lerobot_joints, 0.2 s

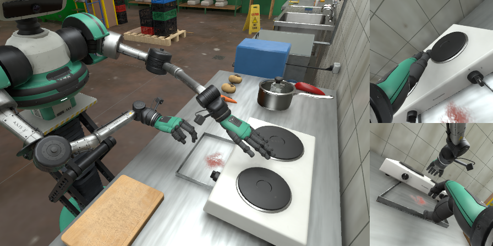R joints 49 2 -84 86 -28 -81 93, 511 144 75, 61 8 -79, 79 -7 61, 43, tips 15 17 124, 24 76 125, 6 76 125, -9 40 66, -21 39 60. L joints 73 24 -72 60 -138 50 -140, 711 132 96, 15 -1 -99, -99 7 -15, 30, tips 55 -104 74, 27 -144 97, 5 -153 102, -17 -142 101, -39 -121 88. Torso joints 318. Camera 815 -449 635, -38 71 -59, 89 46 -2
{"right_j1.pos": 49.4, "right_j2.pos": 1.9, "right_j3.pos": -83.6, "right_j4.pos": 86.2, "right_j5.pos": -28.5, "right_j6.pos": -80.5, "right_j7.pos": 93.1, "right_grip.pos": 45, "right_thumb_x.pos": 15.2, "right_thumb_y.pos": 17.3, "right_thumb_z.pos": 124.0, "right_index_x.pos": 23.9, "right_index_y.pos": 75.6, "right_index_z.pos": 125.4, "right_middle_x.pos": 6.3, "right_middle_y.pos": 75.8, "right_middle_z.pos": 125.3, "right_ring_x.pos": -9.5, "right_ring_y.pos": 40.1, "right_ring_z.pos": 65.6, "right_little_x.pos": -21.2, "right_little_y.pos": 39.3, "right_little_z.pos": 59.7, "left_j1.pos": 72.6, "left_j2.pos": 23.8, "left_j3.pos": -71.6, "left_j4.pos": 60.0, "left_j5.pos": -138.3, "left_j6.pos": 50.3, "left_j7.pos": -140.3, "left_grip.pos": 31, "left_thumb_x.pos": 55.3, "left_thumb_y.pos": -103.8, "left_thumb_z.pos": 74.3, "left_index_x.pos": 26.9, "left_index_y.pos": -143.6, "left_index_z.pos": 96.8, "left_middle_x.pos": 4.5, "left_middle_y.pos": -153.4, "left_middle_z.pos": 101.8, "left_ring_x.pos": -17.1, "left_ring_y.pos": -142.1, "left_ring_z.pos": 101.2, "left_little_x.pos": -39.3, "left_little_y.pos": -121.3, "left_little_z.pos": 87.5, "t1.pos": 318.0}

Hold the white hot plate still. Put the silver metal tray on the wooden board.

{"right_j1.pos": 48.9, "right_j2.pos": 1.1, "right_j3.pos": -84.0, "right_j4.pos": 83.8, "right_j5.pos": -29.2, "right_j6.pos": -79.2, "right_j7.pos": 94.3, "right_grip.pos": 35, "right_thumb_x.pos": 15.2, "right_thumb_y.pos": 22.0, "right_thumb_z.pos": 124.0, "right_index_x.pos": 23.9, "right_index_y.pos": 71.1, "right_index_z.pos": 125.4, "right_middle_x.pos": 6.3, "right_middle_y.pos": 71.2, "right_middle_z.pos": 125.3, "right_ring_x.pos": -9.5, "right_ring_y.pos": 40.1, "right_ring_z.pos": 66.3, "right_little_x.pos": -21.1, "right_little_y.pos": 39.4, "right_little_z.pos": 59.8, "left_j1.pos": 72.5, "left_j2.pos": 21.7, "left_j3.pos": -71.9, "left_j4.pos": 55.8, "left_j5.pos": -138.0, "left_j6.pos": 48.3, "left_j7.pos": -141.5, "left_grip.pos": 31, "left_thumb_x.pos": 55.3, "left_thumb_y.pos": -103.8, "left_thumb_z.pos": 74.2, "left_index_x.pos": 26.9, "left_index_y.pos": -143.5, "left_index_z.pos": 96.9, "left_middle_x.pos": 4.1, "left_middle_y.pos": -153.2, "left_middle_z.pos": 101.5, "left_ring_x.pos": -17.4, "left_ring_y.pos": -144.9, "left_ring_z.pos": 97.2, "left_little_x.pos": -39.3, "left_little_y.pos": -120.3, "left_little_z.pos": 87.5, "t1.pos": 318.0}
